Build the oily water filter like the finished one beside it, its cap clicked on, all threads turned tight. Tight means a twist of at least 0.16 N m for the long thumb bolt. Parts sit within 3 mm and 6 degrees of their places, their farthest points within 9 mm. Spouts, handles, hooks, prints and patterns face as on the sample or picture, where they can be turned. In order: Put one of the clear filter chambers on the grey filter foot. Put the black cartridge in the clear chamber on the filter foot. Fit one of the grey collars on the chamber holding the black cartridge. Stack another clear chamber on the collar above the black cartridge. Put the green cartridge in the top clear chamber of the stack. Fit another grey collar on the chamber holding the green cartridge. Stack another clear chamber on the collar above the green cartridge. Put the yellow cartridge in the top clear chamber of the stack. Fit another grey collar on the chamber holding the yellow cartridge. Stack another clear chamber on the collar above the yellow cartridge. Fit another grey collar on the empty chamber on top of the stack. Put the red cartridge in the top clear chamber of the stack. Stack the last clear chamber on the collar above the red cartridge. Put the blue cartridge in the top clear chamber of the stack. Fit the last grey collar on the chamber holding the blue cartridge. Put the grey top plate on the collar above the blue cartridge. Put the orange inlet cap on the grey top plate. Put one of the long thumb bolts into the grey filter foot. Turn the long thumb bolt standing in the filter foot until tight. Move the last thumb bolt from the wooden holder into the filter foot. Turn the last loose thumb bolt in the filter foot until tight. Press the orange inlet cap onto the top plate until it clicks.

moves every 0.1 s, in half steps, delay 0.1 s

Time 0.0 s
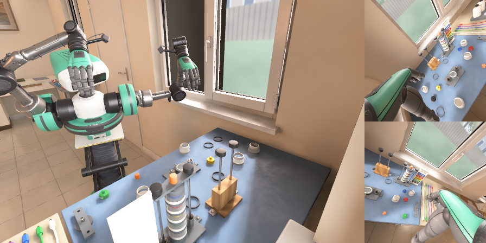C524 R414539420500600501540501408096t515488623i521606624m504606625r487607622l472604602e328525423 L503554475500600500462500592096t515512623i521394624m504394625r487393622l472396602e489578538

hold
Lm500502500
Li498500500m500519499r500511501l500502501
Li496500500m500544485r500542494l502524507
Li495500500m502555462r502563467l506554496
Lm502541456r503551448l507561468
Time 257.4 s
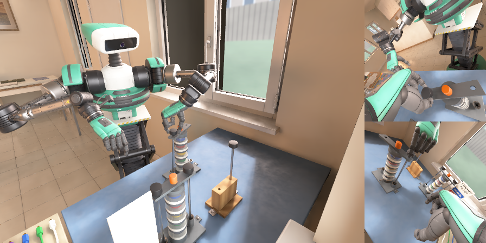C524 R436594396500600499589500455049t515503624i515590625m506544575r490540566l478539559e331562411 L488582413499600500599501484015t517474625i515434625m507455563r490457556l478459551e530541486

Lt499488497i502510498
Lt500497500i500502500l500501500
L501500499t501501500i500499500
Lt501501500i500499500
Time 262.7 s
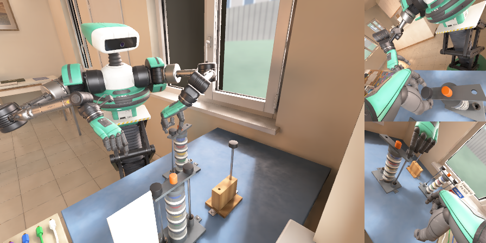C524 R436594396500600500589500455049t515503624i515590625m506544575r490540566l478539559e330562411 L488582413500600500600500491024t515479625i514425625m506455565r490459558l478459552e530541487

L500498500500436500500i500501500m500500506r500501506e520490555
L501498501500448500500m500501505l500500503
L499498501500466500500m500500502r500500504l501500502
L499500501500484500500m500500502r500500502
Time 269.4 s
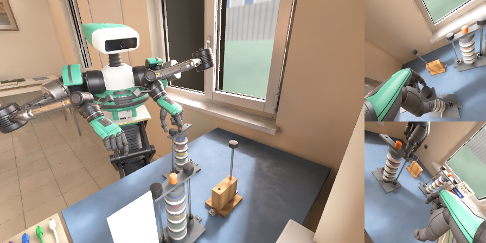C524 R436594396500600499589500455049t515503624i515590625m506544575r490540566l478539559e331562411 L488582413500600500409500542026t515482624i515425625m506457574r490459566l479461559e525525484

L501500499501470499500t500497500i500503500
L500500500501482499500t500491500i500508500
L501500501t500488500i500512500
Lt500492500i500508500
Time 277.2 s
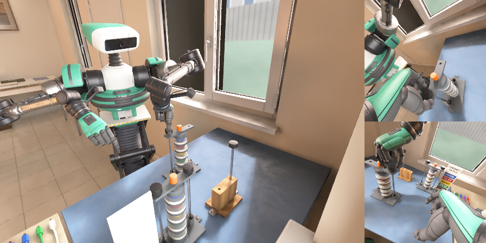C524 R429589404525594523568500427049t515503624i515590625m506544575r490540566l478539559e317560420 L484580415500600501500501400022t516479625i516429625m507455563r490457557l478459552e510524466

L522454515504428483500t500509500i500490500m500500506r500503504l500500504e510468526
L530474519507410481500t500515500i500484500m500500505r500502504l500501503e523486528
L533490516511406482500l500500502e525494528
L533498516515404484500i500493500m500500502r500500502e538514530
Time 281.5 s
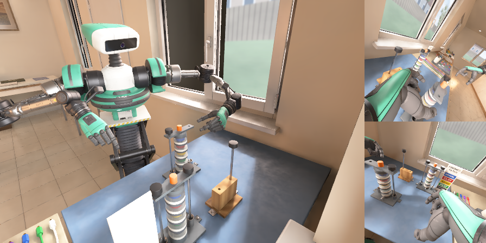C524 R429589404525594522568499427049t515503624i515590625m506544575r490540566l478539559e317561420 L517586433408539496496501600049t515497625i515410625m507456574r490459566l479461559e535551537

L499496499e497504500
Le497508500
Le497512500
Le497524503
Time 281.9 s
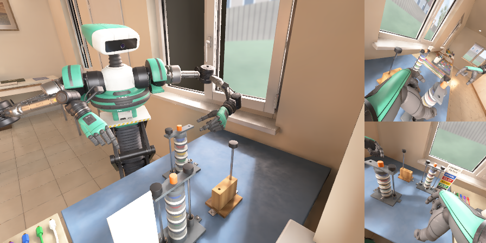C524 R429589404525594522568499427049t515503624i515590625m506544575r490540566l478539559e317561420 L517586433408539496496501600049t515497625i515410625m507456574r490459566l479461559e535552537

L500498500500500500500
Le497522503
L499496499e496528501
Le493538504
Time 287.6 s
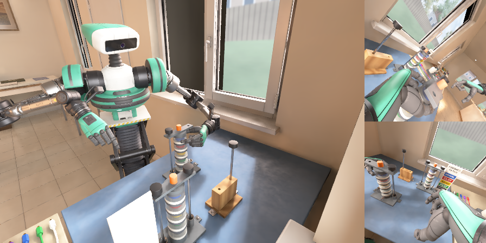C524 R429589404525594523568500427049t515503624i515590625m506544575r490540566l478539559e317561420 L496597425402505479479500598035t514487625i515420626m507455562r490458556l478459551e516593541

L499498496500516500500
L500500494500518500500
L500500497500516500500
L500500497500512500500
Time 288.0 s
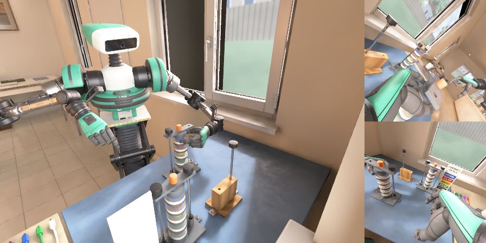C524 R429589404525594522568500427049t515503624i515590625m506544575r490540566l478539559e317561420 L496598425401505490490500600035t515487625i515420626m507455562r490458556l478459551e518593536

L499502499
L499502499
L499502501
hold
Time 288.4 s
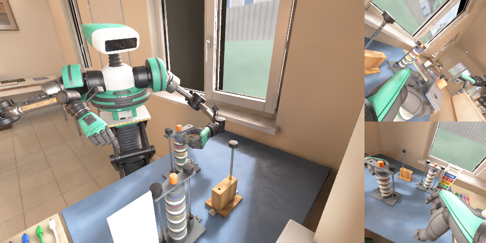C524 R429589404525594523568500427049t515503624i515590625m506544575r490540566l478539559e317561420 L496598425400506494494500600035t515487625i515420626m507455562r490458556l478459551e519593533

hold
L500500500
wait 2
Lt501489499r500499500
Lt500495500i500506500
Lt500501500i500499500r500501500
Lr500501500
Lt500501500i500498500
Lt500502500i500498500
L501500501t500503500i500497500
L514500501t500508500i500493500m500501505r500502502l501502502
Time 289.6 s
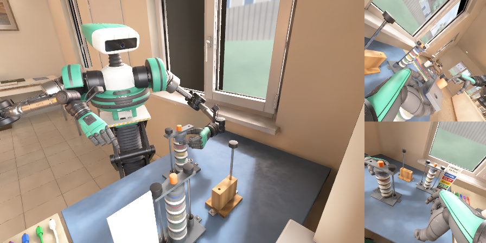C524 R429589404525594523568500427049t515503624i515590625m506544575r490540566l478539559e317561420 L496598425400506494494500600039t515490625i515417626m507455562r490458556l478459551e519594533

L528500501t500506500m500501506r500501506l500502505
L540498502m500500506r500500505l500502505
L545498502m499500506r500500504
L556498503m499500505l501500502
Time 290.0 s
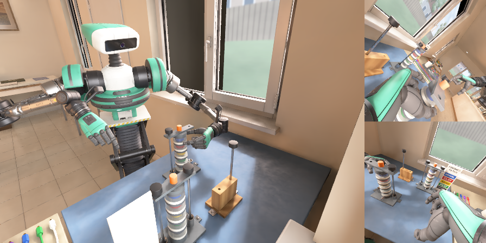C524 R429589404525594523568499427049t515503624i515590625m506544575r490540566l478539559e317561420 L499598425400505494494500600048t515496625i515411626m507456567r490459560l478461554e519593532

L566498505m500501504r500500502l501500502
L573494504m500500503r500500502
L569482502r500500502l500500502e520480474
L548454503m500500501r500500502
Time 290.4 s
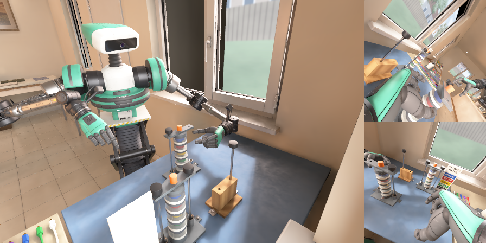C524 R429589404525594522568499427049t515503624i515590625m506544575r490540566l478539559e317561420 L514598426400506494494500600048t515497625i515410626m506457573r490459563l479461558e521592527

L525428501501500499500i500501500r500500502
L507416502502502485500t500494500i500507500l500500501
L499420501502502469500t500490500i500510500
L494434503501500459500i500510500
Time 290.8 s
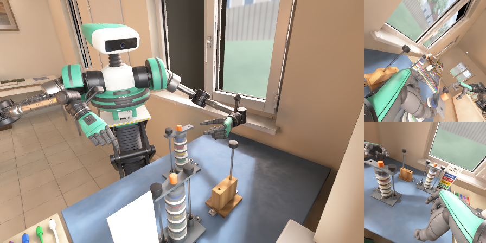C524 R429589404525594523568500427049t515503624i515590625m506544575r490540566l478539559e317561420 L521586426401509495495499600046t515496625i515412626m506456574r490459566l479461559e526585527

L493452504502500455500t500491500i500503500
L493464504503500452500t500498500i500504500
L491468502503498452500t500498500e520438522
L484472501502492455500t500502499i500501499
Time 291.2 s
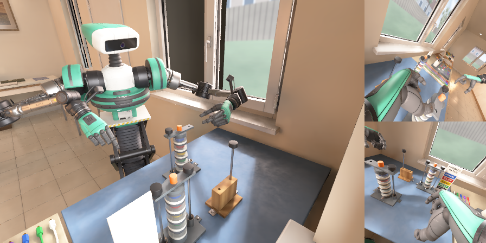C524 R429589404525594523568500427049t515503624i515590625m506544575r490540566l478539559e317561420 L520576427409540495494499600031t515485625i515421626m506456574r490459566l478461560e531574530

L479476500504486456500t500494499i500506499m500500499r500500499l500500499
L472480499505478458500t500498500i500501500m500500499r500501500l501500500
L466482495506474459500t500496500i500504500
L459486494509472465500t499500500i500498500m500500501
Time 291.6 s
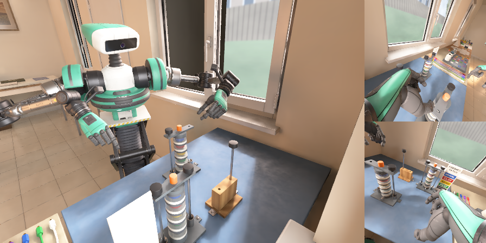C524 R429589404525594523568500427049t515503624i515590625m506544575r490540566l478539559e317561420 L517572427427567488484499599026t515482624i515426625m506456574r490460566l479461559e534559538

L459488491507468469500m500500501
L461490489508464474500t500501500
L458492489510460475500
L455494489512460478500
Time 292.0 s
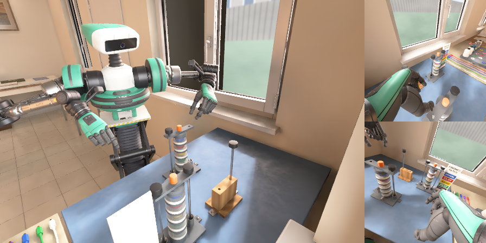C524 R429589404525594523568500427049t515503624i515590625m506544575r490540566l478539559e317561420 L511571425446582480465500594027t515482624i515424625m506457574r490460566l479461560e534550540

L455494489514460479500
L457496488515458481500e470342443
L457498485516458482500e457354426
L457498485516458485500e442368412
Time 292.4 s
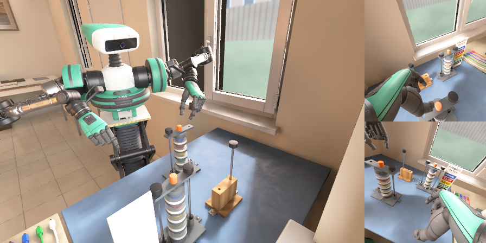C524 R429589404525594522568499427049t515503624i515590625m506544575r490540566l478539559e317561420 L502570422470592475436500577027t515483624i515424625m506456574r490460566l479461560e531521533

L457498485519458485500e434388403
L458498484519458485500e439422396
L458498484521458487500e449454393
L461498484520458490500e456478394
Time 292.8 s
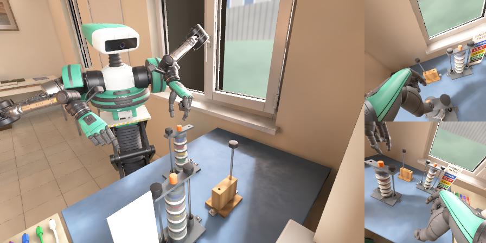C524 R429589404525594522568500427049t515503624i515590625m506544575r490540566l478539559e317561420 L494569419487597480416500554027t515483624i515424625m506456574r490460566l479461560e519498514

L461498484522460491500e469504394
L463504485520464493500e496546394
L467508487519470494500e523592394
L479518489514476498500e529600415
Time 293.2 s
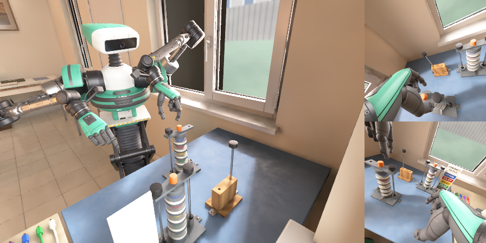C524 R429589404525594522568499427049t515503624i515590625m506544575r490540566l478539559e317561420 L486569417498600493404500528027t515483624i515424625m506456574r490460566l479461560e513499492

L493528495508486500500e521576449
L499526501503494500500e511542477
L500512503e505516493
Le500506497
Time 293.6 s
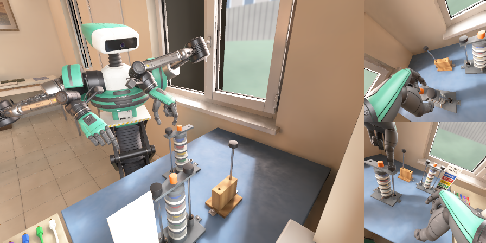C524 R429589403525594523568500427049t515503624i515590625m506544575r490540566l478539559e317560420 L484573415500600500401500517027t515483624i515424625m506456574r490460566l479461560e517514479

L500500500
hold
hold
hold
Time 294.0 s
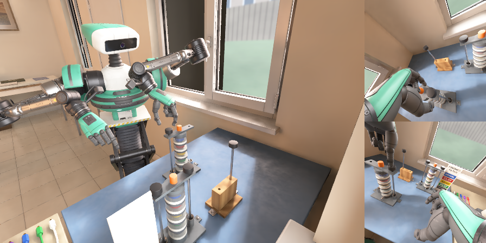C524 R429589404525594523568500427049t515503624i515590625m506544575r490540566l478539559e317561420 L483574416500600500401500516027t515483624i515424625m506456574r490460566l479461560e518515479

L500502500500502500500
L506516500500512500500e504494510
L513532499500522500500e509492519
L510536499500518500500
L506532500t500497500i500502500
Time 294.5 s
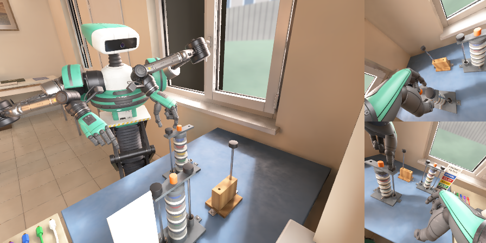C524 R429589404525594523568499427049t515503624i515590625m506544575r490540566l478539559e317561420 L485577415500600500403500524027t515483624i515424625m506456574r490460566l479461560e518514481

L500518500t500491500i500508500
Lt500488500i500511500
Lt500489500i500511500
L500500500500498500500t500499500i500501500
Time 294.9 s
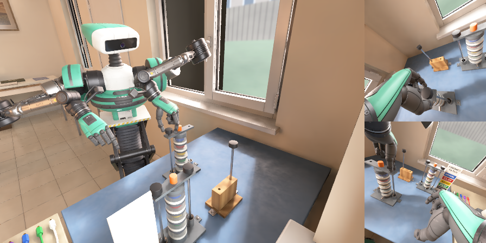C524 R429589404525594523568500427049t515503624i515590625m506544575r490540566l478539559e317561420 L485582415500600500404500527020t515477624i515428625m506456574r490460566l479461560e519515481

L501500501t501492497i501508497m500500498r500499498l500499498
L501500501500498500500t501484495i502516495m500500497r500500497l500500497
Lt502480494i503518494m500500497
Lt502479494i503519494m500500497r500500497l501500497
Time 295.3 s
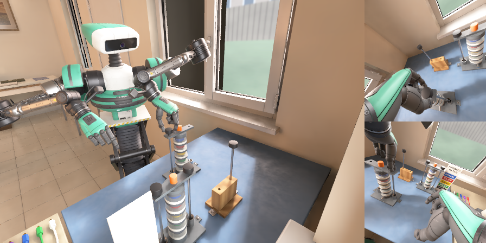C524 R429589404525594523568500427049t515503624i515590625m506544575r490540566l478539559e317561420 L485582415500600500403500526014t515474624i516433625m506456572r490460564l479461557e519515480

Lm500500497r500500497
Lm500500497l501499498
L500498500500504500500t501479494m500500497r500500497l500500498
L500498500500528500500
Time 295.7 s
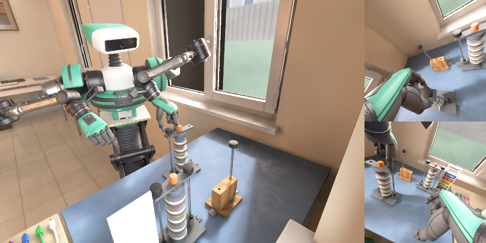C524 R429589404525594523568500427049t515503624i515590625m506544575r490540566l478539559e317561420 L485582415500600500403500526014t516474624i517433625m506456569r491460561l480461555e519515480

L500498500499558501500m500500497r499500497l500500498
L499498501499588501500
L500498503499610501500m500500497r500499498l500499498e560536594
L500496503497620500500
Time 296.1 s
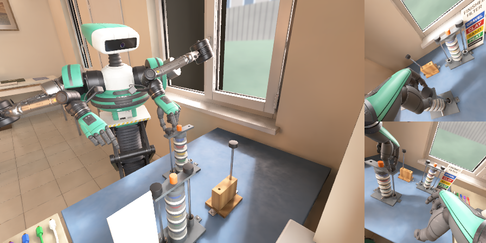C524 R429589404525594523568499427049t515503624i515590625m506544575r490540566l478539559e317561420 L485582415500600501425499567014t515473624i516432625m506456565r490460558l479460553e524516489

L498496504496620501500
L498496504497610500500t502480494i502520494m500499499r499498499l500499499e524520581
L500496503499600501500
L500494503499592501500
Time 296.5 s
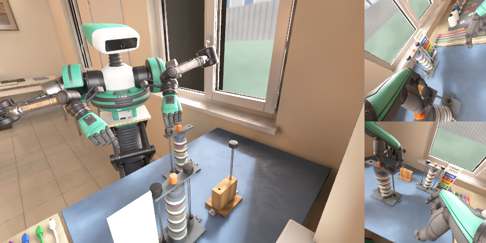C524 R430589403525594523568500427049t515503624i515590625m506544575r490540566l478539559e317561420 L485582416501600501498499600013t516472624i516432625m506456563r490458556l479459551e533524507

L501496501497590503500
L501496501499588501500
L501496501499592501500
L501496501500596500500
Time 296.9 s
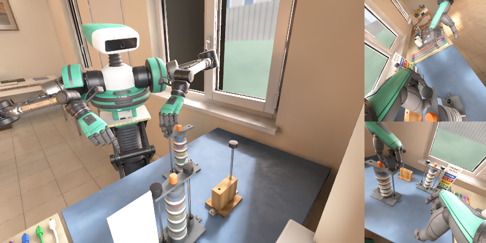C524 R429589403525594523568500427049t515503624i515590625m506544575r490540566l478539559e317561420 L485582416501600500558499581013t516472624i516431625m506455563r490458556l478459551e535528511

L501498501501604501500e489504437
L501498501501612501500e473476416
L501498501501618501500
L501498501500622500500
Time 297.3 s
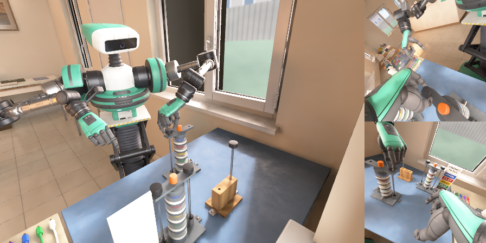C524 R429589403525594522568500427049t515503624i515590625m506544575r490540566l478539559e317561420 L485582416500600499598500519013t516471624i516431626m506455563r490458556l478459551e532528499

L501498501501616501500
L501498501503598500500
L500498503501570499500t501489497i501514496
L501498504499536499500t500498500i500502500
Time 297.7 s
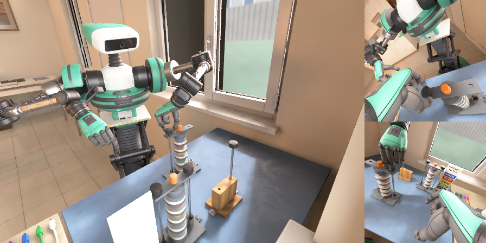C524 R429589403525594523568500427049t515503624i515590625m506544575r490540566l478539559e317561420 L486582415499600500588501452013t515471624i516431625m506455563r490458556l478459551e524528480

L501498504500510500500t500501500i500499500
Lt500501500i501498500
L500500500500486500500t501501500i501498500
L499500499500460500500t501502500i501497500
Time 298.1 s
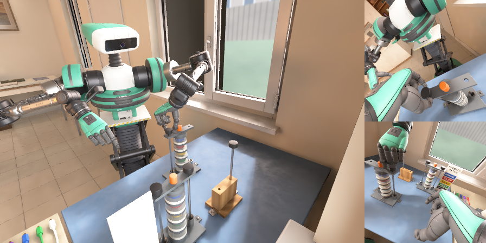C524 R429589404525594522568499427049t515503624i515590625m506544575r490540566l478539559e317560420 L486582416500600500580500440017t515474624i516429626m506455563r490458556l478459551e522528477

L500498500501430499500t500506500i500495500m500501503r500501502l500501501
L501498501501404499500i499497500m500500506r500501504l500501503
L501498501500386500500i499499500m500500506l501502506
L499498501499378501500t500502500m500500506r500501506
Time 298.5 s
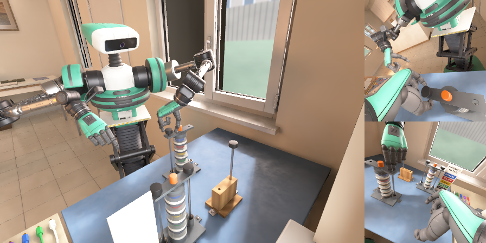C524 R429589403525594523568500427049t515503624i515590625m506544575r490540566l478539559e317560420 L486582416501600501599499490023t515479624i515425626m506456567r490459559l478460553e527527486

L499498501499380501500m500501505l500500503
L497498500499390501500t500501500m500501504r500501505l500500503
L497498500499398501500r500500502
L497498500500408500500r500500502
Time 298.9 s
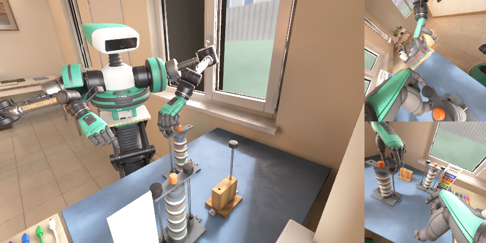C524 R429589404525594523568500427049t515503624i515590625m506544575r490540566l478539559e317560420 L486582416500600500575500566024t515480624i515425626m506457573r490460565l478461558e533524505

L499498501500416500500l501500501e470426527
L497498503500420500500
L497500503500422500500
L497500503503422500500e454436485
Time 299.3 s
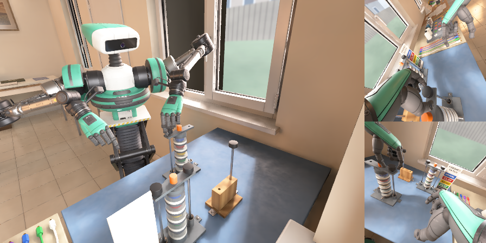C524 R429589404525594523568500427049t515503624i515590625m506544575r490540566l478539559e317561420 L485582416500600500525500597024t515480624i515425626m506457574r490460566l479461559e527510511

L499502501503420500500e479478473
L500502497501410499500e500510455
L502502496501394499500e502526428
L500500497500380500500e499540404
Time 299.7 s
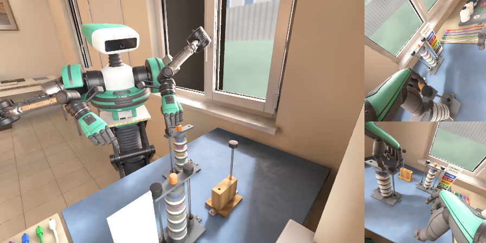C524 R429589404525594522568499427049t515503624i515590625m506544575r490540566l478539559e317561420 L485582416500600501465499594024t515480624i515425626m506457574r490460566l479461559e522503506

L497500497500376500500e487546390
L499500499501388499500e471530399
L497502500501408499500e472530418
L499500501501438499500e484530447
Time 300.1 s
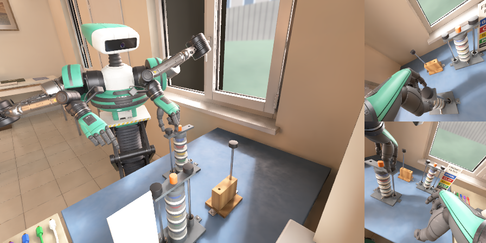C524 R429589403525594523568500427049t515503624i515590625m506544575r490540566l478539559e317561420 L486582415500600499408500538024t515480624i515425626m506457574r490460566l479461559e519510486

hold
hold
L501500501501500501500
L500500500
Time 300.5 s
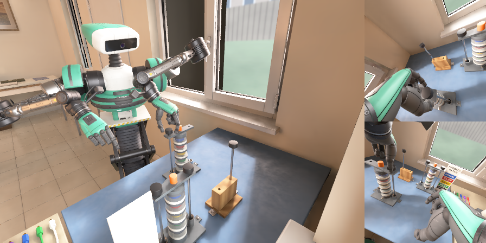C524 R429589404525594522568500427049t515503624i515590625m506544575r490540566l478539559e317561420 L485582416500600500402500520024t515480624i515425626m506457574r490460566l479461559e517514480

hold
hold
hold
L499500499t500497500i500504500
Lt500491500i500510500e502508496
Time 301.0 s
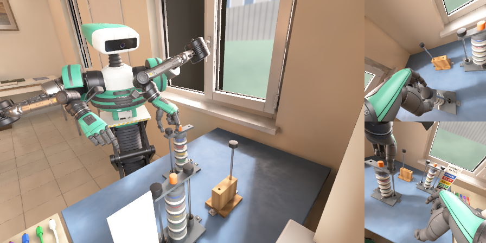C524 R429589404525594523568500427049t515503624i515590625m506544575r490540566l478539559e317561420 L485582416500600500402500520024t515480624i515425626m506457574r490460566l479461559e517514480

L496500498500502500500t500491500i500510500
L499498499500506500500t500494499i500506499r500500499
L500498500499530499500t501488497i502513496m500500497r500500497l500500498
L500498500499560501500t502481494i503521493
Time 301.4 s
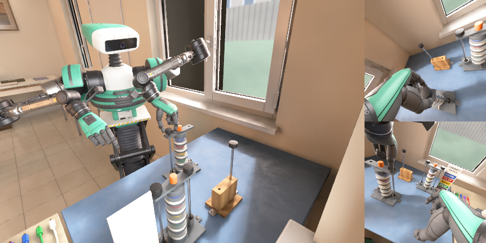C524 R429589404525594523568500427049t515503624i515590625m506544575r490540566l478539559e317561420 L485582415500600500403500524015t515474624i515431626m506457574r490460566l479461559e518515479

L499498501499590501500t502480494m500500497r500500497l501500497e551518572
L499498501499608501500t502479494i504522493m500500497r500500497
L499496501497618500500t501482495i503519494m500500497l501499498
L500496503497620500500t501480494i503521493m500500497r500500497l500500498
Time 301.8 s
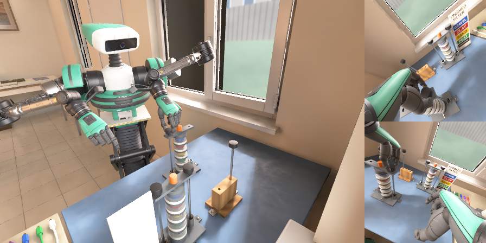C524 R429589404525594523568500427049t515503624i515590625m506544575r490540566l478539559e317561420 L485583415500600501437499578014t515473624i516433625m507457569r490460562l479461556e527518492

L499496501497612500500m500500497l500500498e530526584
L500496500499602501500i504522493m500500497r500499497l500500498
L500494500499594501500m500500497r500499497l500499498
L501494499497590503500
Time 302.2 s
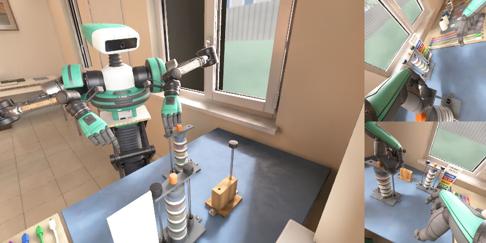C524 R429589404525594523568499427049t515503624i515590625m506544575r490540566l478539559e317561420 L485583415500600501510499599014t515473624i515433625m507457566r490460559l479460553e533524509

L501496499496590501500m500499498r500499498l500499498
L501496499497592500500
L501496499499594499500
L501498499500598500500t501479494i502521493m500499499r499499499l500499499
